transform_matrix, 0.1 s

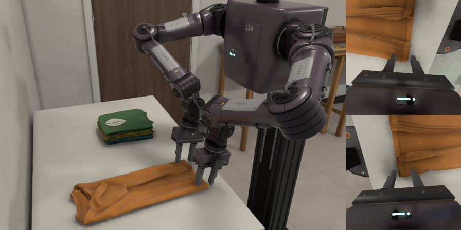R 324 -21 26, 17 7 -98, 98 0 17, 41. L 321 123 26, 17 -6 -98, -98 -1 -17, 41. Base. Camera 774 839 685, -38 -81 -44, -91 42 1
right matrix: -0.013 0.985 0.173 0.324 0.997 0.001 0.071 -0.021 0.069 0.174 -0.982 0.026; gripper: 0.041
left matrix: -0.006 -0.985 0.173 0.321 -0.998 -0.006 -0.065 0.123 0.065 -0.173 -0.983 0.026; gripper: 0.041
base: 0.000 0.000 0.000

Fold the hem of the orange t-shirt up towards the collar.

right matrix: -0.013 0.985 0.174 0.324 0.997 0.000 0.071 -0.021 0.070 0.174 -0.982 0.021
left matrix: -0.004 -0.985 0.171 0.322 -0.998 -0.007 -0.064 0.124 0.064 -0.171 -0.983 0.021
